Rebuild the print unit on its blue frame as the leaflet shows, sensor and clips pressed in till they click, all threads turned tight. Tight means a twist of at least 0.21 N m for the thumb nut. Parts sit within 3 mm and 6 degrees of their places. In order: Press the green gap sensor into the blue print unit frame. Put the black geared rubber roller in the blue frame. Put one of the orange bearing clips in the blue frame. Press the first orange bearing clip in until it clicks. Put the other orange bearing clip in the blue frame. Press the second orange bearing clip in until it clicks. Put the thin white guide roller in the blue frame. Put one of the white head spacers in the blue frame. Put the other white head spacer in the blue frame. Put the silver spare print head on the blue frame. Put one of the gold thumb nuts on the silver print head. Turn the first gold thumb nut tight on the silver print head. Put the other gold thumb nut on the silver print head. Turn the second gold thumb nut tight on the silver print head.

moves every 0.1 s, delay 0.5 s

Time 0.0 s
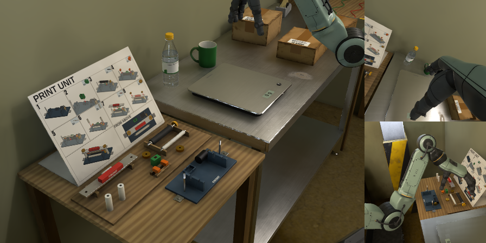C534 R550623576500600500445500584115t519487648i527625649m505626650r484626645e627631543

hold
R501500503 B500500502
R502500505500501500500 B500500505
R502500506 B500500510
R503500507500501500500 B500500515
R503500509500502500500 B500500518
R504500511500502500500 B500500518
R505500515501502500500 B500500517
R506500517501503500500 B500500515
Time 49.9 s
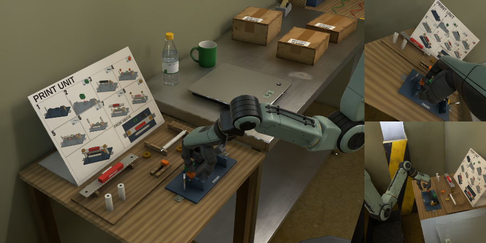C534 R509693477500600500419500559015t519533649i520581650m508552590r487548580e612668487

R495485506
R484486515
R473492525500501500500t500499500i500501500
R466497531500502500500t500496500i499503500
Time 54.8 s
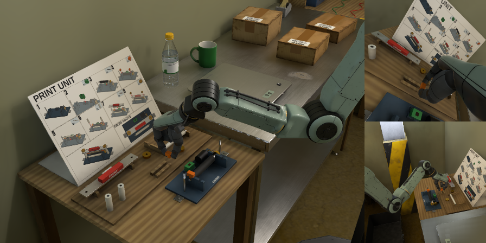C534 R489694502501600499423502563007t519537648i521573650m509553578r487550569e595663492

R528510504499500497500
R514507502
hold
R500500500
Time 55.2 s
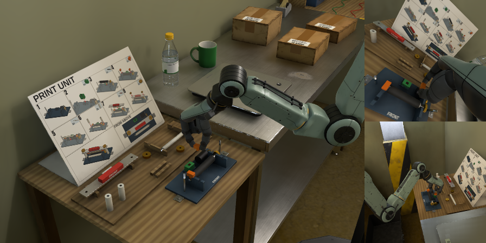C534 R511691505507600493422510562007t519537648i521573650m509554576r487552568e609668494

R500500500500500499500
hold
hold
R500502499500500498500
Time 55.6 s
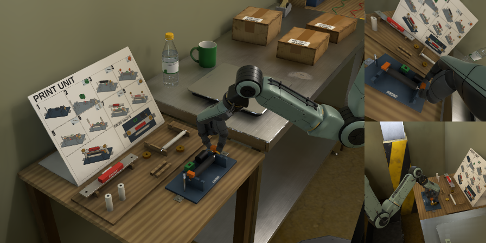C534 R521694507510599492422513561007t519537648i521573650m509554575r487552568e620670495

R500504498500501497500
R500504499
R500504500
R500503501
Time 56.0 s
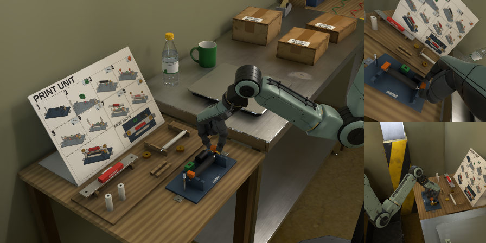C534 R521694507511599492422514561007t519537648i521573650m509554575r487552568e619670495

R499501501
R498502501
R498502501501500500500
R500502500503500503500
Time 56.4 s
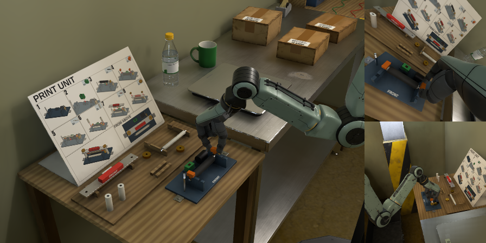C534 R521695506514599492423516562007t519537648i521573650m509554575r487552568e618670495

R503502498505500507500
R504503497505500508500
R504503498504500506500t502512497
R503503498502500503500
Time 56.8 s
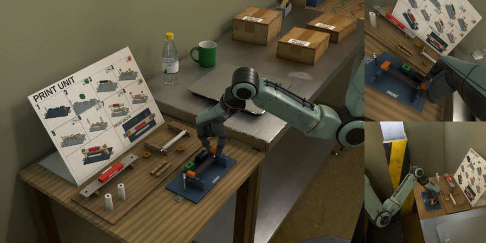C534 R521696507514599492423515562008t519536648i521572650m509554575r487552568e618670495

hold
hold
hold
hold
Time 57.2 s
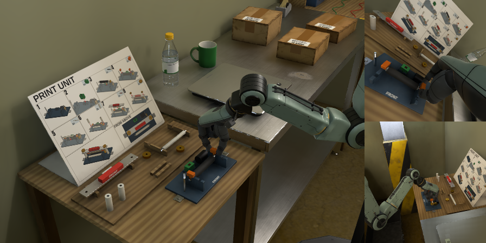C534 R522696506504600499422504562008t519537648i521573650m509554575r487552568e624671494

R500502500t501506499i501495499
R500501500t500499500i500499500
Ri500501500
hold
Rt500500499i500501500
Rt500499500i500502500
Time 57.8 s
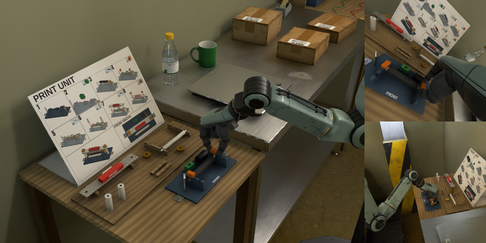C534 R522696506502600500422502562007t520537648i521573650m509554575r487552568e627671494

R500497500t500497500i499504500
R500494500i499505500
R500492500t500499500m500500502r500499502
R502492499r500498506
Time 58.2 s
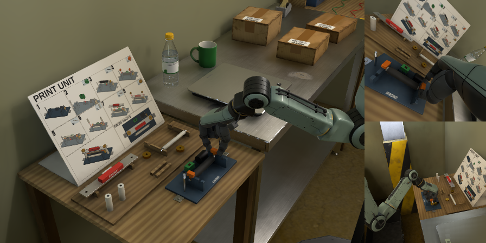C534 R522696506502600500422502562010t519535649i521574650m509554575r487552568e626671494

R511495494500498501500m500498509r500497508
R519498490500495502500m499499510r500498508
R515499493m499501506
R506500498499499501500m499501504r500500503
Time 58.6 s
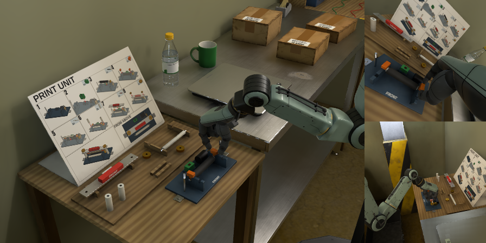C534 R522695506503600500422502562015t519532648i520578650m509554575r487552568e626671494

Rm500500503r500500502
Rm500500503
Rm500500502
R500499500m500500502
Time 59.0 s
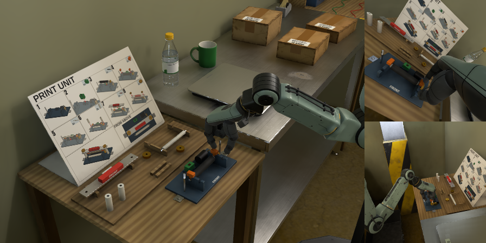C534 R527693503501600500419501559014t519533648i520579650m508552585r487549577e631671494

hold
hold
R500503500
R500505500501500500500
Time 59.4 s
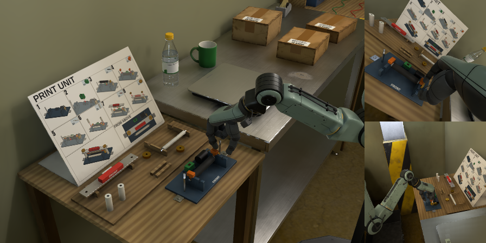C534 R528693503500600499419501559014t519533648i520580650m508552588r487549579e633671495

R501507500
R501509500
R501511500i500501501
R501513499
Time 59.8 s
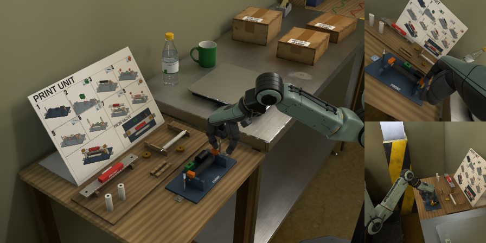C534 R527693503500600499419501559014t519533648i520580650m508552590r487549579e633671495

R502513499i499503501
hold
R501508499i499504501
R501504499i499504502
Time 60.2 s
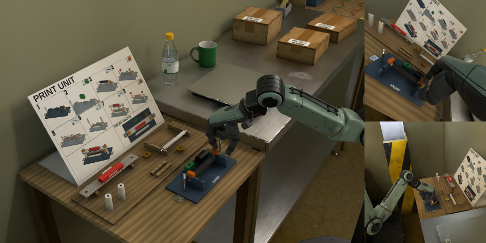C534 R527693503498600501419498559013t519533648i521578649m508552590r487549579e633671495

R501500499
R501497499i499504501
R500497500
Ri500500499
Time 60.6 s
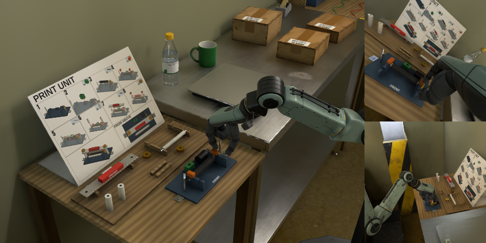C534 R527694503498600501419497559014t519533648i521578649m508552590r487549579e634671495

Ri500498499
hold
R500499500i500499500
R500491500
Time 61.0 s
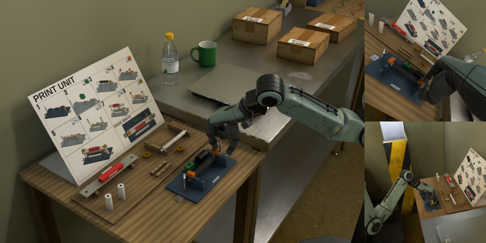C534 R528693503500600500419500559015t519533648i520581651m508553590r487549579e633671495

R499482501
R492479506
R485482512
R482490514
R484499513
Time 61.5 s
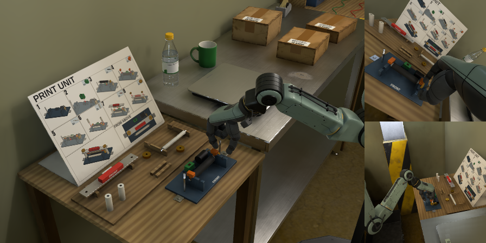C534 R528692503500600500419500559014t519533648i520580650m508553590r487549579e632671495

R491502507
hold
hold
R500500500
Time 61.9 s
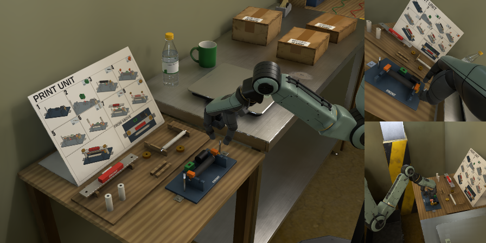C534 R524684506500600500419500559014t519533648i520580650m508553590r487549579e625671494

hold
hold
R499500500
hold
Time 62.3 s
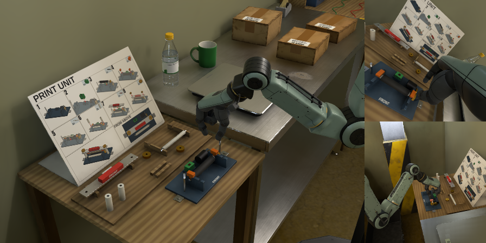C534 R520684509501600500419501559014t519533648i520580650m508553590r487549579e621670495

hold
hold
Rt500499501i500502501
Rt500489502i500514502m499501511
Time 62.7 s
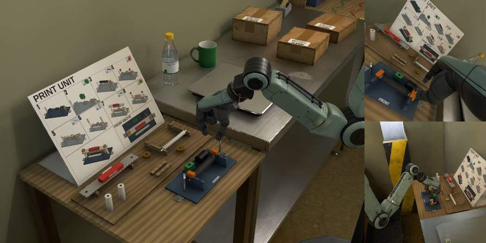C534 R520684509500600500419500559014t519533648i520580650m508553590r487549579e621670495

Rt500473502i504529502m498511536
Rt501466500i508537499m498545554
Rt500466497i507527497m498571544
Ri507516497m502558521
Ri504507498m503528502
Rm502509499
Rm501504500
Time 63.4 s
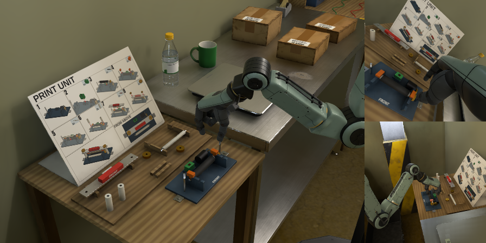C534 R519684509500600500419500559034t519521651i521595653m507553606r487549579e621670495

Rt500501501i500500499m500496501
R498501502t500505501i500498499m500491500
R495501504500500501500t500508501i500495499m500488500
R494501505501500501500t500511501i500492499m500489500
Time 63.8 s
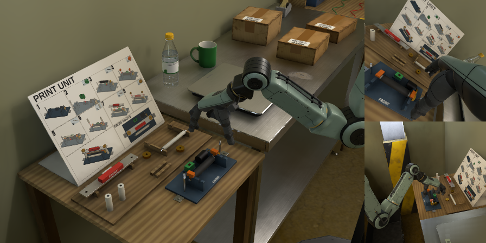C534 R519684509500600500419500559115t519488648i530625649m507622650r487549579e621670495

R493501505501500501500t500510500i500491499m500489500
R492501506501500501500t500507499i500490500m500489500
R491502507501500502500t500505499i500490500m500489500
R491502508501500502500t500507500i500490500m500489500
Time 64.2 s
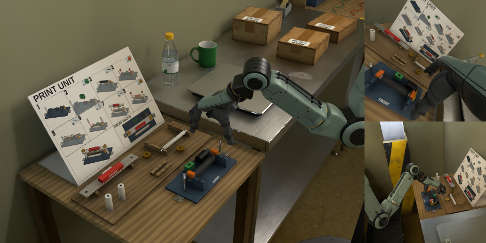C534 R519684509500600500419500559114t519488648i530619651m508622650r487549579e620670495

R490502508502500502500t500509500i500490500m500489500
R489503508502500503500t500510500i500489500m500489500
R488503509502500504500t500510500i500489500m500490500
R489502509502500503500t500510500i500489500m500495500
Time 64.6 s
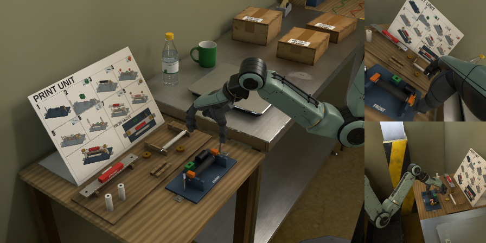C534 R516685512499600501419498559086t519502649i530608650m508605650r487549579e619670495

R489502509503500503500t500510500i500495500m500496500
R489503509503500504500t500510500i500496500
R489504508502500504500t500501500i500499500
R489504508502500503500t501504499i500495499m500496499r500500499
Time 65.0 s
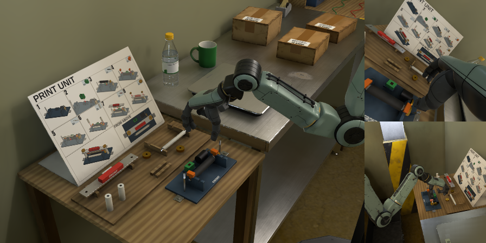C534 R511686516495600504419494558063t519511649i530595650m508591650r487549579e617670496

R489503509502500503500t500502500i500499500m500499500r500499500
R489504509502500504500t500502500
R489504509503500504500t500505499i500499500m500499500r500500499
R489505508503500503500t500502500i500501500m500501500r500500501
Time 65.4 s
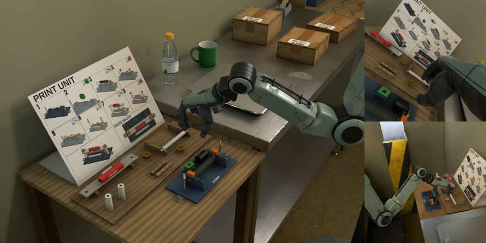C534 R506687520491599507419488558042t519523649i530585650m508584650r487549579e616670496

R489504508502500503500t500503500i500499500m500499500r500501500
R490505508501500503500t500500501i500501500m500501500r500500501
R491505507501500502500
R493504506502500502500
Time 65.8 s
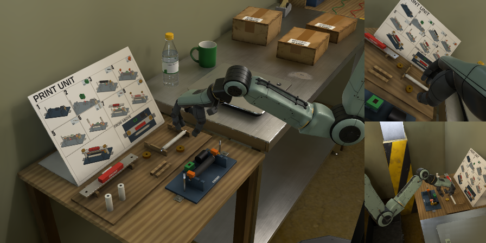C534 R500689524486598510420483558037t519526649i530583650m508583650r487548579e615669497

R494504505
R495505504
R495504504501500501500
R496503503
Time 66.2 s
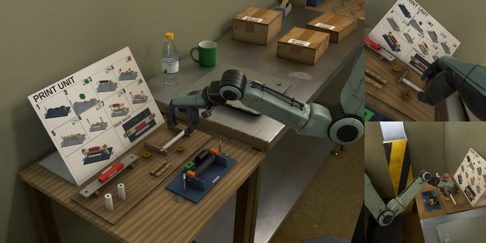C534 R496690527482598513421478557034t520529649i530582650m508582650r487549579e613669497

R497502502
hold
hold
hold
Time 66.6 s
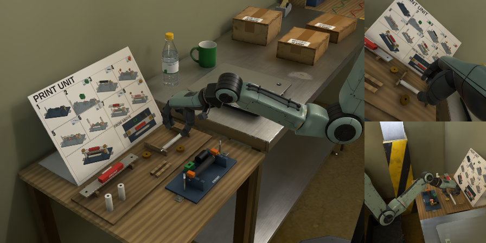C534 R492693530480597515421476557035t520529649i530583650m508583650r487548580e612669498

hold
hold
hold
hold
